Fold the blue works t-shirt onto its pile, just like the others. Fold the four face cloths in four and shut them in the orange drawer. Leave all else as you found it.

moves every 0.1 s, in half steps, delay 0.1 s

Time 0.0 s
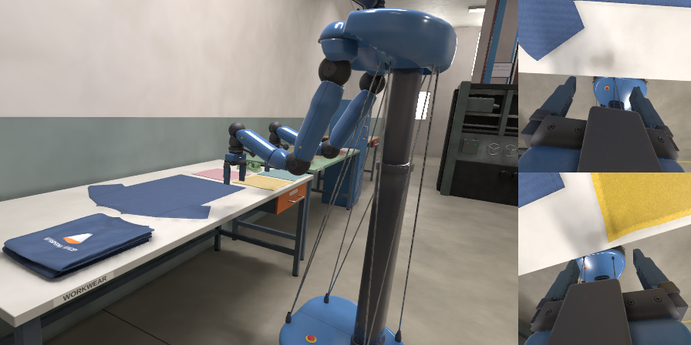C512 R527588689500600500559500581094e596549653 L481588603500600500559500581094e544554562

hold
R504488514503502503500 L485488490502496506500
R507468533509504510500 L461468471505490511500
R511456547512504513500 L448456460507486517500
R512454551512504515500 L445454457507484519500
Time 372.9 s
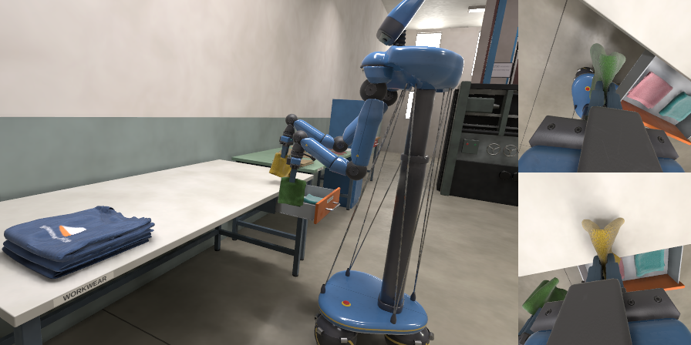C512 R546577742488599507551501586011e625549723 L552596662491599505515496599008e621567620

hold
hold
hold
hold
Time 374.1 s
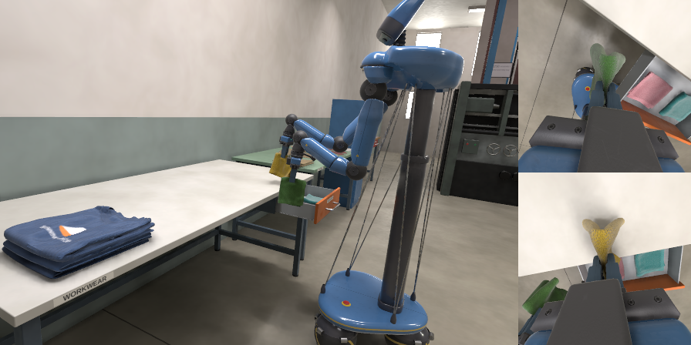C512 R546577742488599507551501586011e625549723 L552596662491599505515496599008e621567620

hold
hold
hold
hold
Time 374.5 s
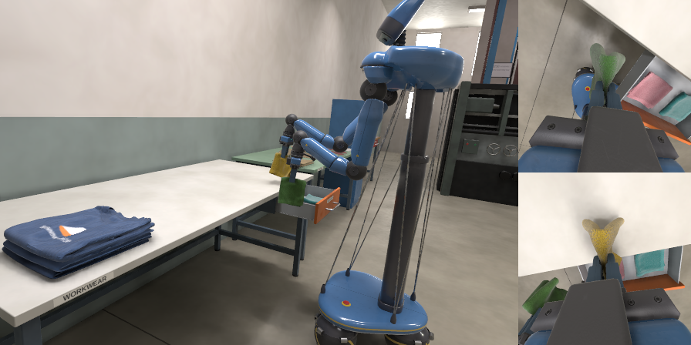C512 R546577742488599507551501586011e625549723 L552596662491599505515496599008e621567620

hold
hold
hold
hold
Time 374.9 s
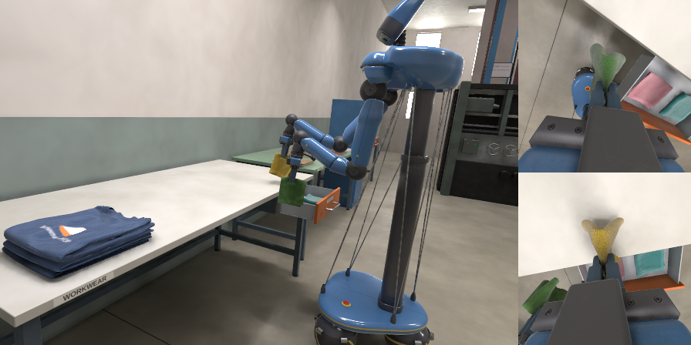C512 R546577742488599507551501586011e625549723 L552596662491599505515496599008e621567620

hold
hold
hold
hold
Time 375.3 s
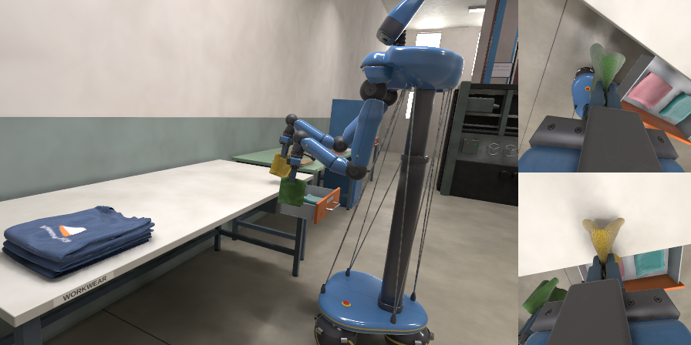C512 R546577742488599507551501586011e625549723 L552596662491599505515496599008e621567620

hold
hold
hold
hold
R504500505 L500500500500504500500
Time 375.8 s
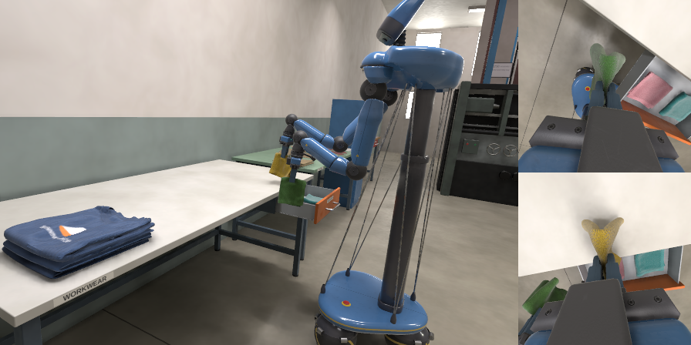C512 R546577742488599507551501586011e625549723 L552596662491599505515496599008e621567620

R510500514 L501500502500506500500
R517500524501498502500 L502502501500510500500
R526500534 L503504503498514501500
R537500550502498501500 L506508507498518501500
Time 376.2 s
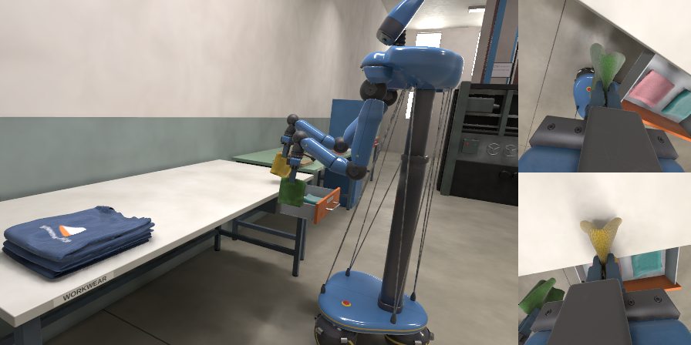C512 R548577746487599507550501587011e627550724 L552597662492600505520496598008e621567620

R544500561 L507510509498520501500
R551500565502498501500 L508512512498520501500
R554500568 L508514514498520501500
R558502567502498501500 L511516516498518499500
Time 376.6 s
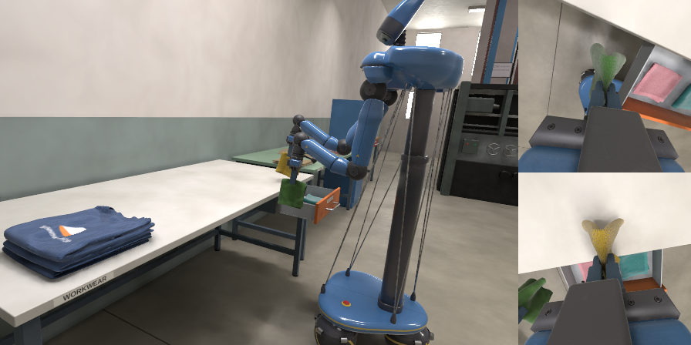C512 R558577759486599508549500587011e633553728 L554599664492600505534498594008e621567620

R558502567 L511518518498516499500
R557502565502498501500 L512520522496514499500
R559502563501498504500 L515522525496512499500
R561502562501500504500 L516522529496510499500
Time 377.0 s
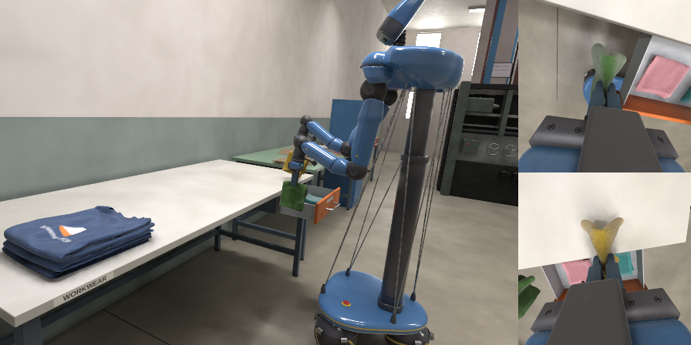C512 R571578774484598509547500588011e641556732 L556603668493600503544501590008e622567621

R563502564 L519522530496508499500
R565502563502500501500 L519524532494506500500
R566502561503500503500 L518526535492502500500
R570504558503500503500 L519528538491502498500
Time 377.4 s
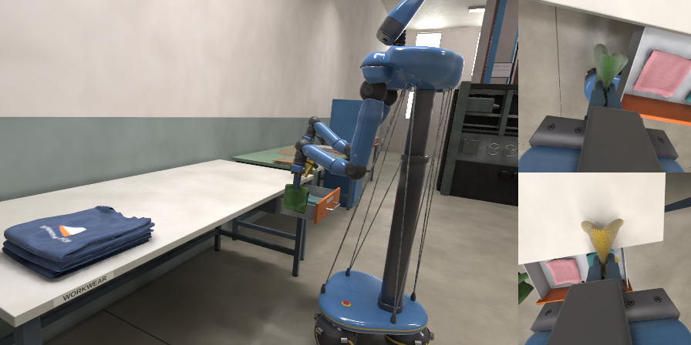C512 R585578787481598510547500588011e649559736 L560609675494600498548504588008e621567622

R571504555503500503500 L522528542489502499500
R568504550 L524528543488500501500
R564504545502502501500 L524528543490500503500
R562506537 L524528543490500503500
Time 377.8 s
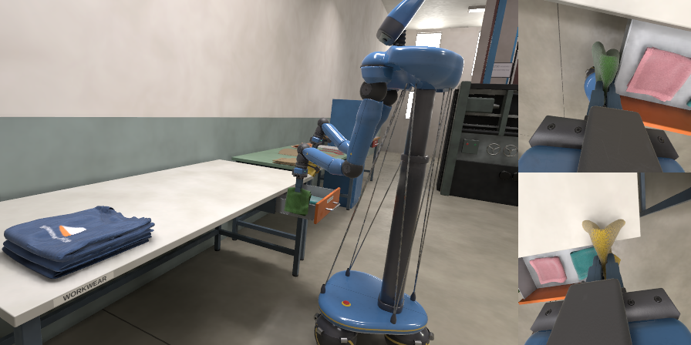C512 R601579799479597511547500588011e656560738 L565616684494599490548512587008e618566627

R558510532500500500500 L524526543490500503500
R557514528 L523524546491502505500
R557516526499500498500 L523524546491502505500
R556518522499500496500 L525524545493500504500
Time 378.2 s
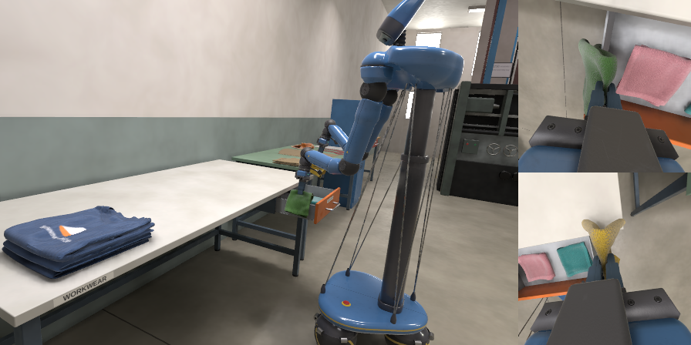C512 R614582806479597511547500588011e662562738 L570622694491598483547519586008e616565634

R552522517498500494500 L525524545493500504500
R545522513 L525526547493500504500
R536522511497500497500 L525528547493500504500
R527522507496500495500 L525528547493500504500
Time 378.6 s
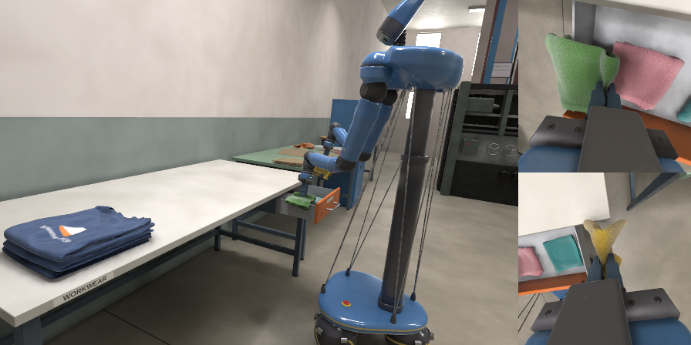C512 R624587809482598510547500588011e666562738 L576628705488597477546526585008e615562644

R520520505 L525528547495500504500
R517520502499500496500 L523528546497500503500
R515520500498500494500 L522526542497500503500
R510520499498500494500 L520524536
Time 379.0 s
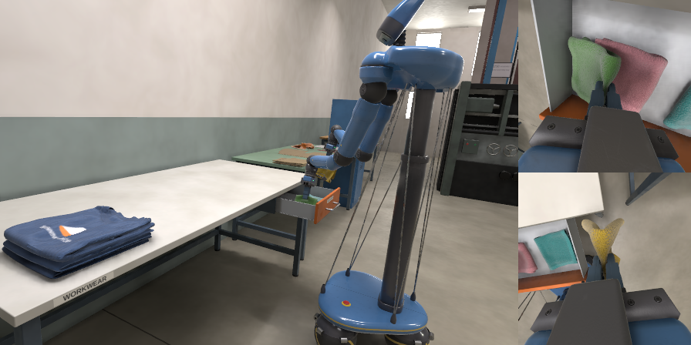C512 R629592810485599508547500588011e668563737 L581634715485595473545530584008e614558655

R508518500496500495500 L517520531498502501500
R504514501 L513516525498502501500
R502510499499500498500 L512512520498500501500
R502508499499500498500 L507508511
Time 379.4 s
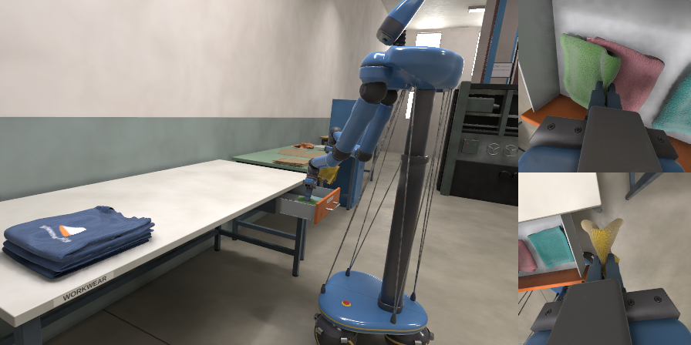C512 R630595810488599506547500588011e668563737 L585639721484595472546532583008e614552666

R502504499 L504502505
L502500501
hold
hold
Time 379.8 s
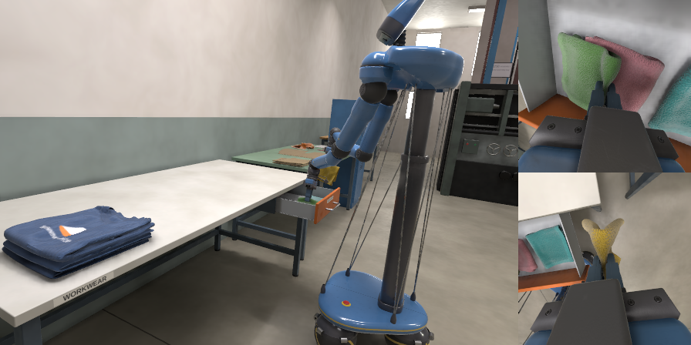C512 R630596810489599506547500588011e668563737 L586639722485595472546532583008e613550669

L500500500498500501500
hold
L500498500
hold
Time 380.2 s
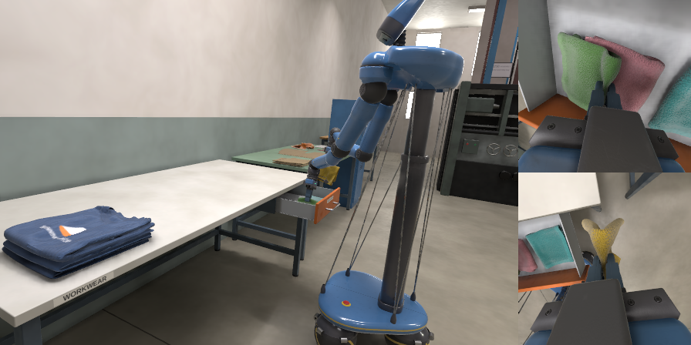C512 R630596810489599506547500588011e668563737 L586640722485595472546532583008e613549669

hold
L503500503502500499518
L504500507504500499538
L505498509504500499500
L505496509503500497500
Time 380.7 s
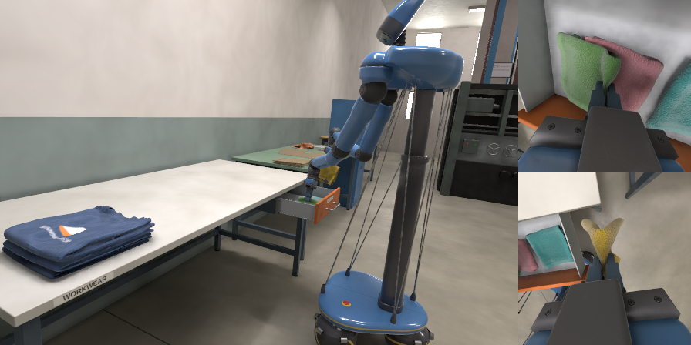C512 R630596810489599506547500588011e668563737 L586640723485595474546530584008e613550669

L504496507
L504494505504500499500
L504492505
L504486505502500499500
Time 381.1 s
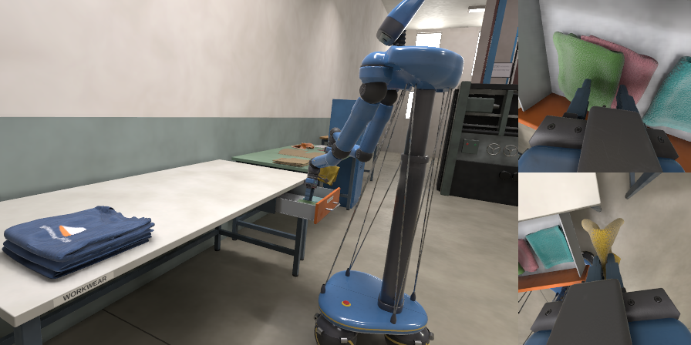C512 R630596810489599506547500588011e668563737 L587639725487596476546527584046e614550668

L504474507503500497500
L504464507505500496500
L504454505505498496500
L500448500505500496500
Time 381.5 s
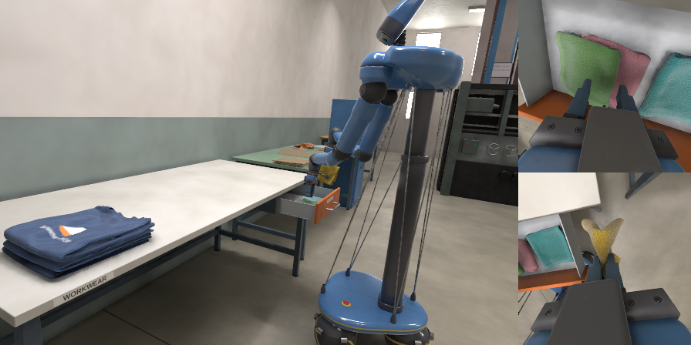C512 R630596810489599506547500588011e668563737 L588632727489597479547524585046e614552665

L494442487506502498500
L491434474508504500500
L485430459508506500500
L480434450508508500500
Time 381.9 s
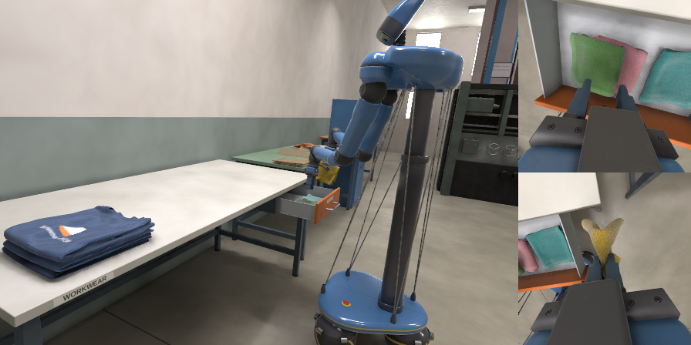C512 R630596810489599506547500588011e668563737 L587619723489598485549518585046e616557657

L478444444508510500500
L477454440508510500500
L478462435508512500500
L477466432506514500500
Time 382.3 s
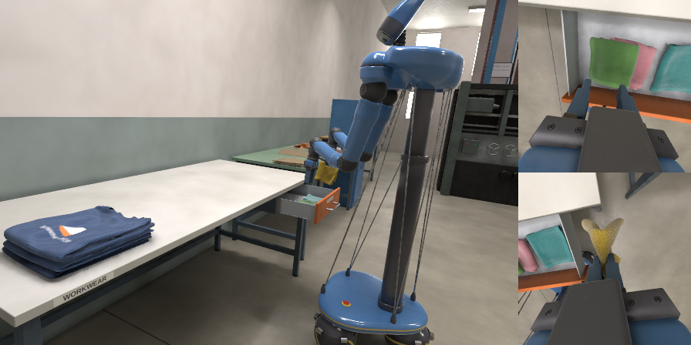C512 R630596810489599506547500588011e668563737 L582607711489599493555512583046e617563643

L477468423504518501500
L475472418506520500500
L476476411506522500500
L474480405504522501500
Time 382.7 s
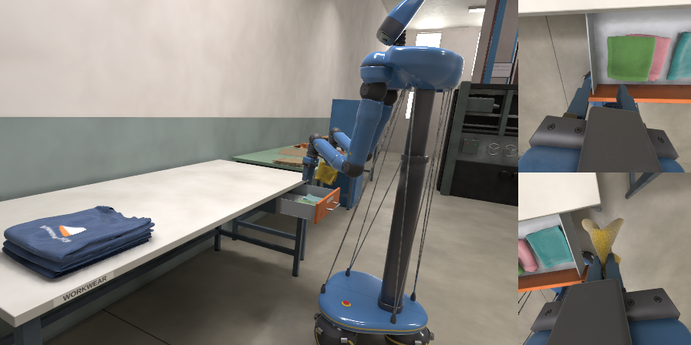C512 R630596810489599506547500588011e668563737 L577600694489599501566507575046e620566629

L474484405502524501500
L476490411503524503500
R500500500 L481496432503518503500
L488500456501510502500
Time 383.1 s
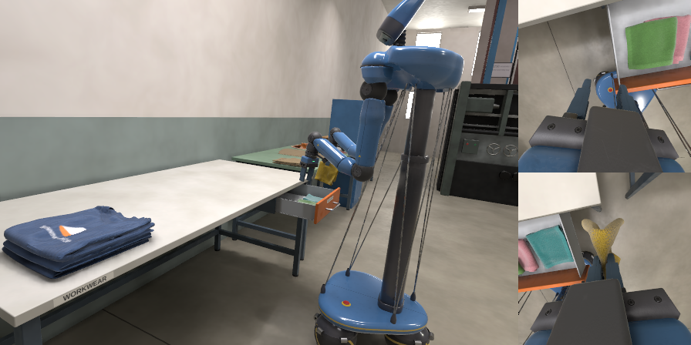C512 R630596810489599506547500588011e668563737 L571597674488599506578505562046e627567616

L494500479
hold
L500500500500500500500
hold
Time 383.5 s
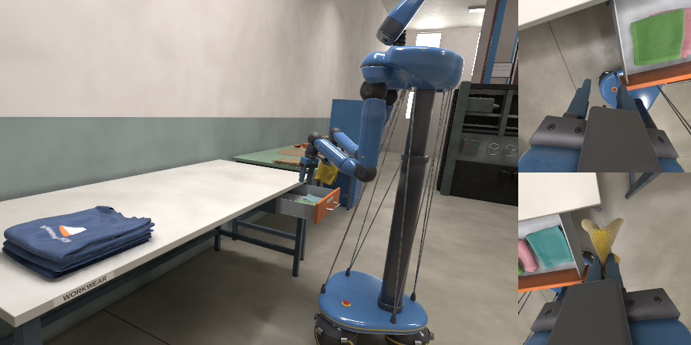C512 R630596810489599506547500588011e668563737 L570597670488599507580506560046e630567614

hold
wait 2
R499504496499500498500
R496510493
R494518487499500496500
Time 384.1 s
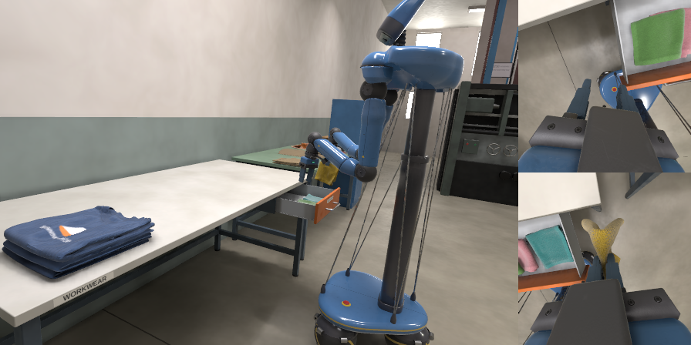C512 R630597810489599506547500588011e668563737 L570597670488599507580506560046e630567614

R490524480498500494500
R486532473500500494500
R482536465500502492500
R481538460502502491500
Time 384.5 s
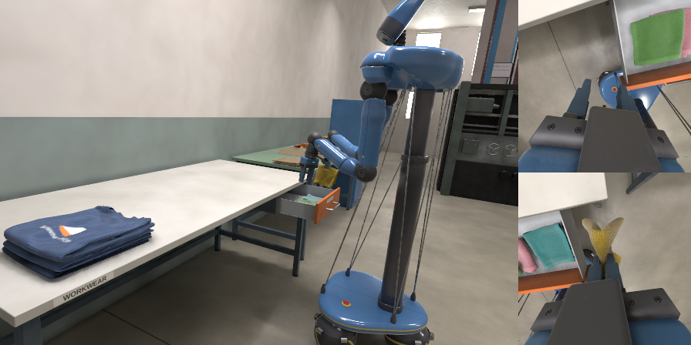C512 R628602806493600506547498588010e667564734 L570597670488599507580506560046e630567614

R478536458504500491500
R477536452504500491500
R474532449506500490500
R473530447508500492500
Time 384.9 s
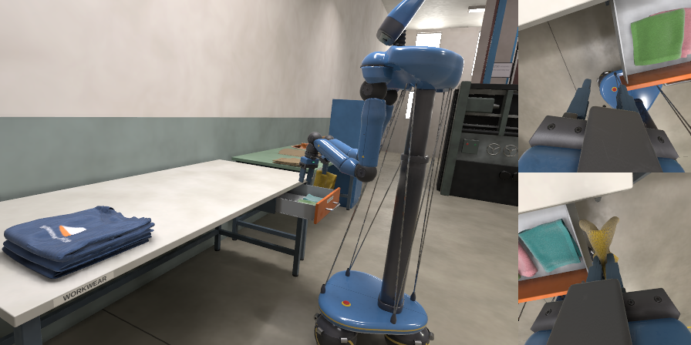C512 R623611797501600507548493588010e668565727 L570597670488599507580506560046e630567614

R473526447508500492500
R474522449509500493500
R473518447511500495500
R473516447511500495500
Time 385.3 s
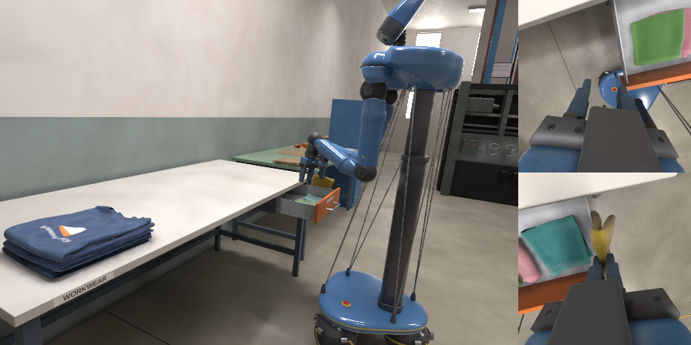C512 R617617785508599514547484587010e669566721 L570597670488599507580506560046e630567614

R471514448511500495500
R473514447509500495500
R474514449509500495500
R473516447509500495500
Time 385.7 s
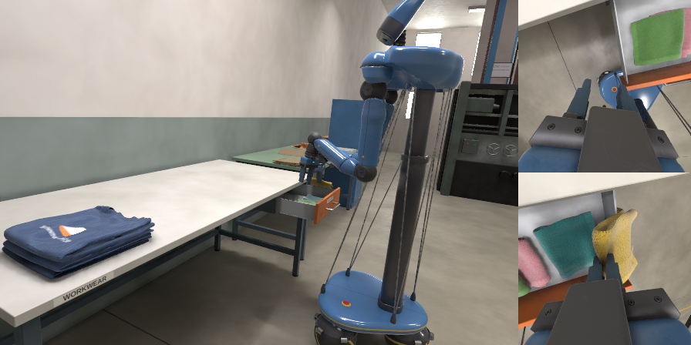C512 R611620774512597522546475585010e671567716 L570597670488599507580506560046e630567614

R473518447509500495500
R475518453507500496500
R479520460505500496500
R483526467505500496500
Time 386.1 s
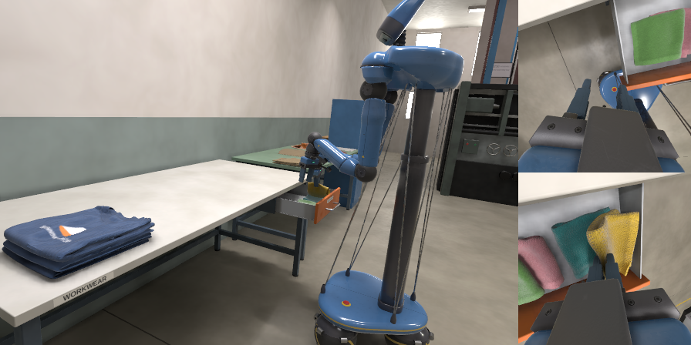C512 R605624763515594529545467583009e670567715 L570597670488599507580506560046e630567614

R486534473
R488540478502500499500
R491544482504500499500
R494538487
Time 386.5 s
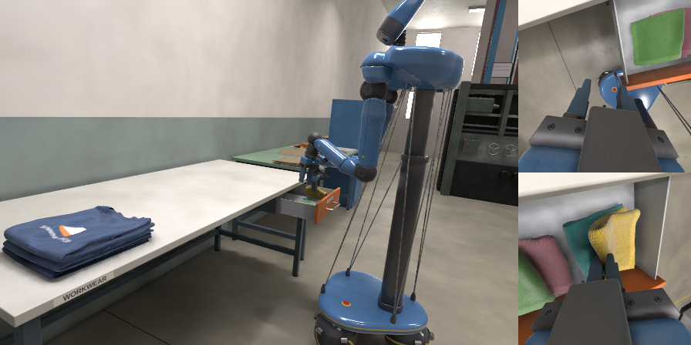C512 R602631756517593532544464582009e667567714 L570597670488599507580506560046e630567614

R495530491
R496520495
R499512498
R500504500
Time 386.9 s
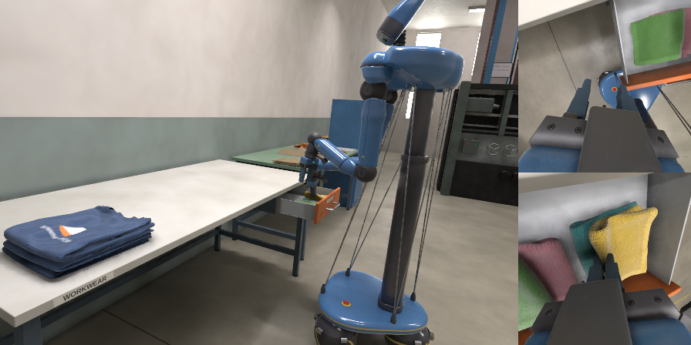C512 R600638754518593533544462581009e665566715 L570597670488599507580506560046e630567614

hold
hold
R499500496498500501518
R495500491496500501537
R494498487496500501500
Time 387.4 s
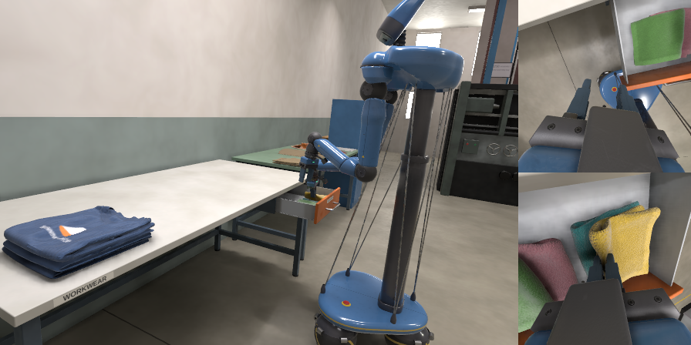C512 R600639754517593533544463582009e665566715 L570597670488599507580506560046e630567614

R492496486497500503500
R495496489497500503500
R498496492496500501500
R499494496
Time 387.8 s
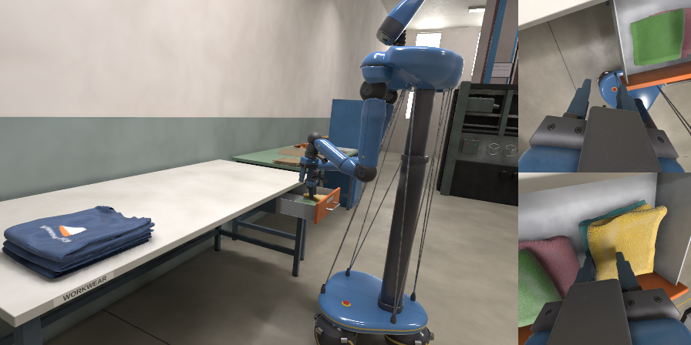C512 R599639751516594530545466583046e665566714 L570597670488599507580506560046e630567614

R498494499498500501500
R498490499
R499486498499502502500
R498480494
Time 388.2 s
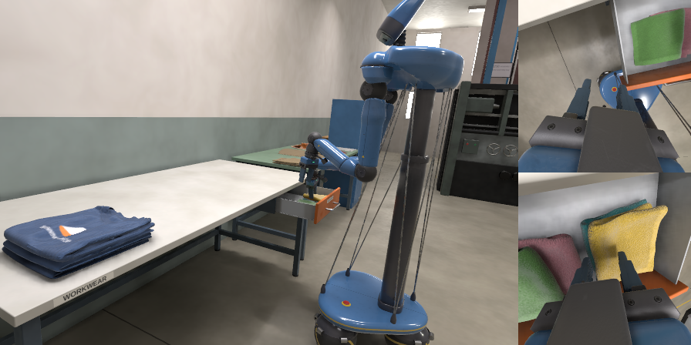C512 R598637751516595529545468583046e665566714 L570597670488599507580506560046e630567614

R498476494498502501500
R498472492496502501500
R498468492497502503500
R498464492497504505500
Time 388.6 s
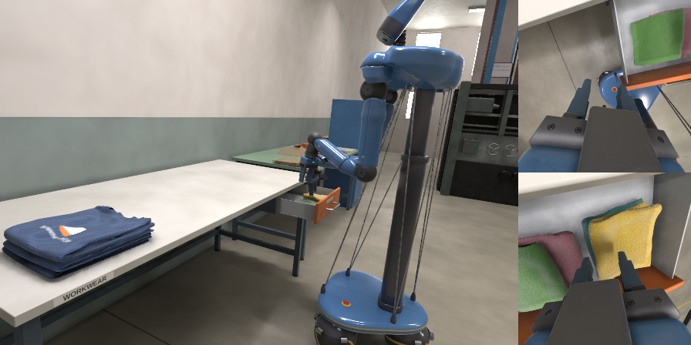C512 R598632749515595527546470583046e666566714 L570597670488599507580506560046e630567614

R502464493495506505500
R506462492496510507500
R509460489498514509500
R513458488499520513500
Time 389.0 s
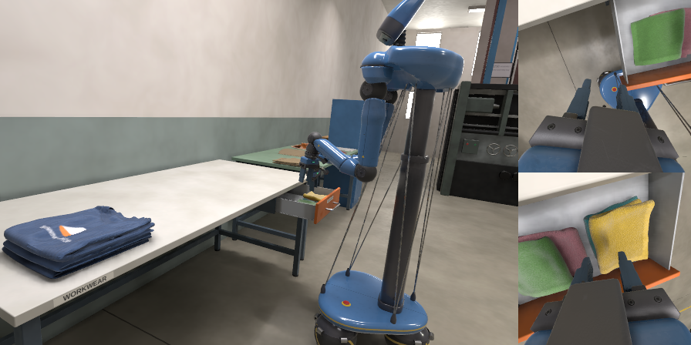C512 R598624748511597523552474582046e669567714 L570597670488599507580506560046e630567614

R519460486500522515500
R521464484498524517500
R524470483498526517500
R524478483498526517500
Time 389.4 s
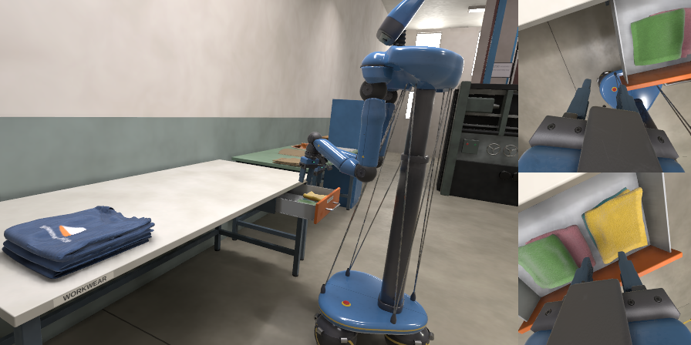C512 R602615744504598522567481572046e677567712 L570597670488599507580506560046e630567614

R524488481498526517500
R527494478498526517500
R531496477499528519500
R536498473497528519500
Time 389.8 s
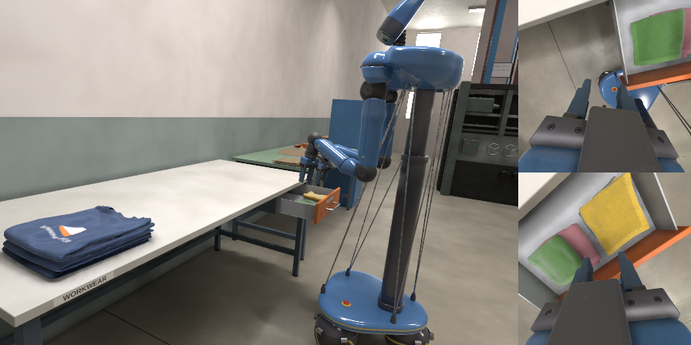C512 R608612740495598521582492557046e687567709 L570597670488599507580506560046e630567614

R540500470495528520500
R542498470496530522500
R542498470496530522500
R542500470495530520500
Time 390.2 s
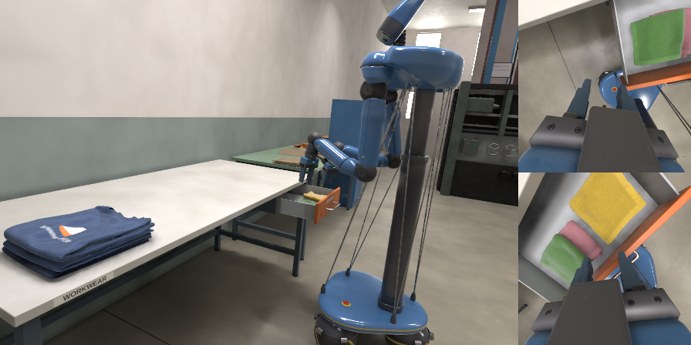C512 R616611734484597521592507537046e703564706 L570597670488599507580506560046e630567614

R540500470495530520500
R536500472493528521500
R530500473493526519500
R527504476492524517500
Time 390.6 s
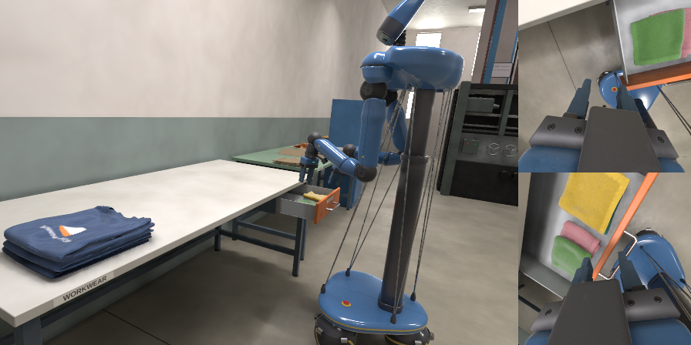C512 R624611727474594522596523515046e719558707 L570597670488599507580506560046e630567614

R525508477492524517500
R525514477493524519500
R523522477493522519500
R521528478492522517500
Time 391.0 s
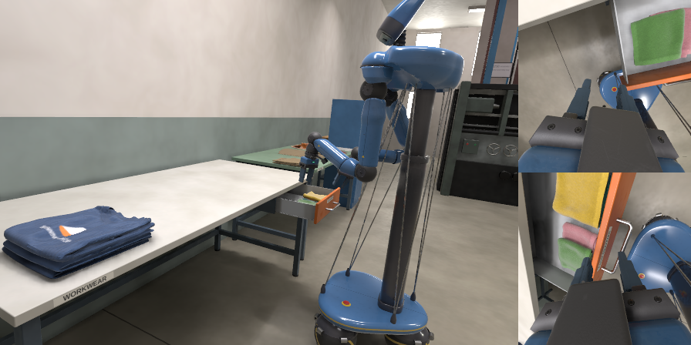C512 R630613722466591522593536496046e729552715 L570597670488599507580506560046e630567614

R519530478492522515486
R516532481492520515500
R510532485491518513500
R505530488492516510500
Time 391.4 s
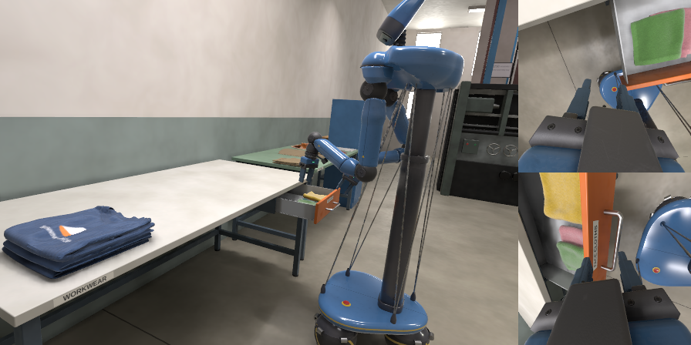C512 R634620717459588523586546479046e731549730 L570597670488599507580506560046e630567614

R502528491496514509500
R498528494496512507500
R499528496496510507500
R499528496498510507500
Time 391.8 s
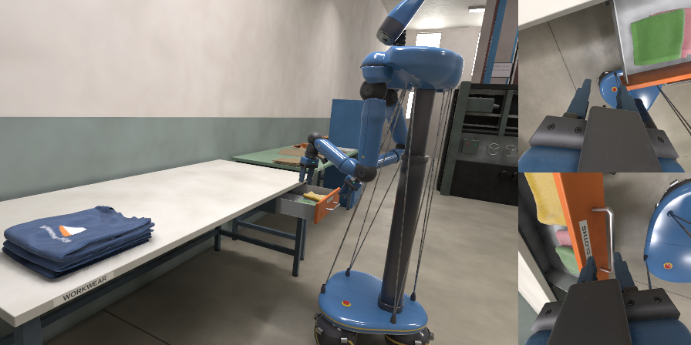C512 R635626715455586524580551468032e727549737 L570597670488599507580506560046e630567614

R497528497497508505500
R496524499497506505500
R498520499499504502500
R499518498499504502500
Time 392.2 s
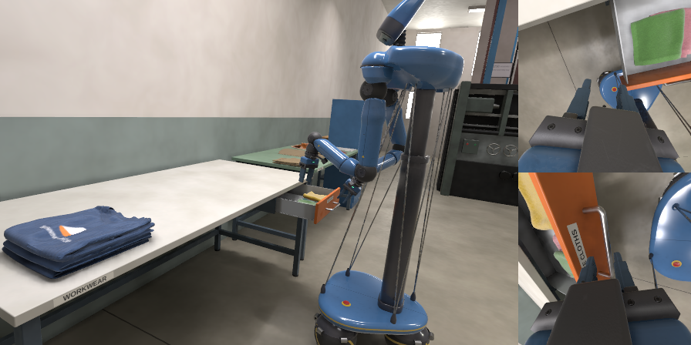C512 R634632715453584526575554462032e723551740 L570597670488599507580506560046e630567614

R498514501
R498508501
R500504500
hold
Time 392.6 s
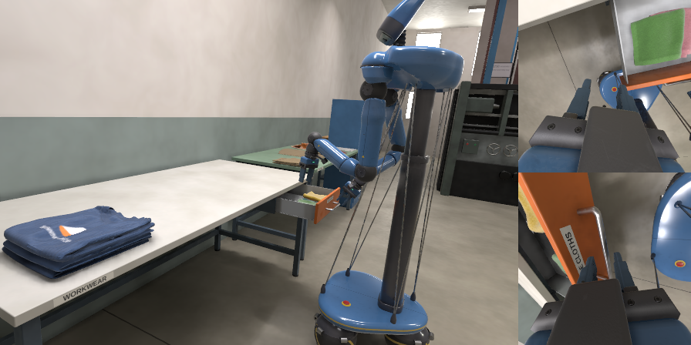C512 R633636715452584526574555460032e722552739 L570597670488599507580506560046e630567614

hold
R500500500
hold
R498504501
R486526508
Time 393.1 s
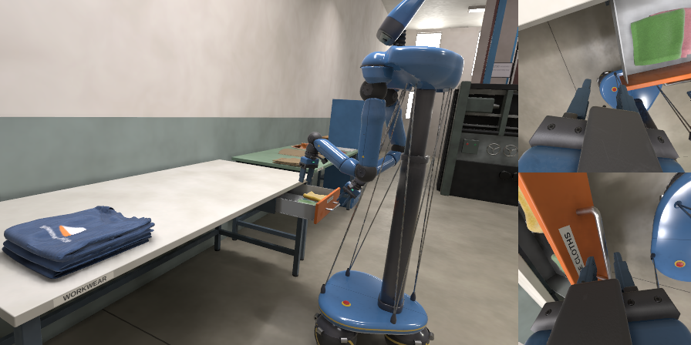C512 R634636715452584526574554460032e722552739 L570597670488599507580506560046e630567614

R473546514
R475542513
R482528509
R486522508
